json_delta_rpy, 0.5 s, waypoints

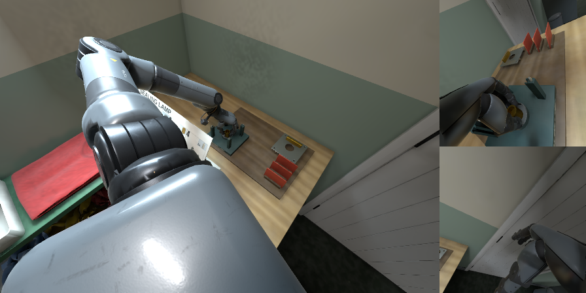R 602 1 560, 0 0 -100, 100 0 0, 96, tips 17 -13 122, 29 106 123, 6 107 125, -18 107 121. L 393 502 57, 0 0 -100, -88 47 0, 22, tips 17 -27 124, 25 -65 124, 6 -67 125, -13 -40 67. Base. Head 59 55. Camera 87 62 698, 30 49 -82, 86 -51 0

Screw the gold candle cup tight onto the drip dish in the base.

{"right": {"position": {"x": -0.5, "y": 0.3, "z": 0.3}}, "left": {"position": {"x": 0.0, "y": 1.8, "z": -0.9}, "rotation": {"roll": 0.3, "pitch": 0.5, "yaw": -47.3}, "grip": 0.03, "thumb": {"thumb_x": 2.6, "thumb_y": -26.3, "thumb_z": -9.3}, "index": {"index_x": -1.0, "index_y": 11.9, "index_z": -4.2}, "middle": {"middle_x": 0.0, "middle_y": 12.3, "middle_z": -4.6}, "ring": {"ring_x": 0.0, "ring_y": 0.0, "ring_z": -4.8}}, "base": {"forward": 0.0, "left": 0.1, "turn_left": 0.0}, "head": {"pan": 0.0, "tilt": -0.1}}
